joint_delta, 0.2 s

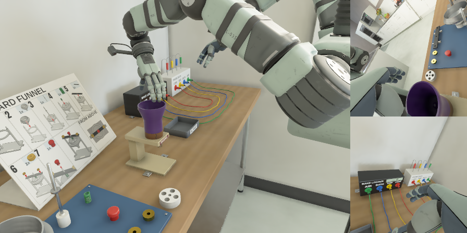R joints 161 12 13 122 25 6 49, 541 -209 1072, 35 36 -86, 72 -70 0, 72, tips 13 -3 105, 20 81 106, 5 82 105, -9 34 56. L joints 128 -6 1 60 -41 -107 -161, 504 171 1053, -1 1 -100, 88 -47 -1, 81, tips 13 22 97, 18 -101 97, 3 -102 98, -11 -102 95. Torso joints 715. Base. Camera 23 684 1289, 55 -73 -40, -81 -59 -3

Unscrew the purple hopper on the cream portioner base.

R500500500500500500500499t500500500i500500500m500500500r500500500 L500496490514486520505500t500495503i500505503m500505503r500506504
